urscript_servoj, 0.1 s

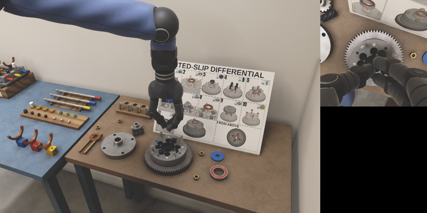R joints 113 6 103 102 71 18 -87, 581 -743 947, 2 0 -100, -35 -94 -1, 0, tips 0 -10 177, 15 8 179, -15 9 179. Torso joints 616. Base. Camera -131 -587 1524, 81 -15 -57, -22 -97 -6
servoj([1.9682, 0.0966, 1.7998, 1.7735, 1.2334, 0.3144, -1.5257])
rq_move(255)
set_thumb([0.000, -0.010, 0.177])
set_index([0.015, 0.008, 0.179])
set_middle([-0.015, 0.009, 0.179])
set_torso([0.616])
set_base([0.000, 0.000, 0.0000])

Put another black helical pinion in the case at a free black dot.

rq_move(89)
set_thumb([0.000, -0.078, 0.182])
set_index([0.015, 0.069, 0.185])
set_middle([-0.015, 0.073, 0.184])
set_base([0.000, 0.000, -0.0002])
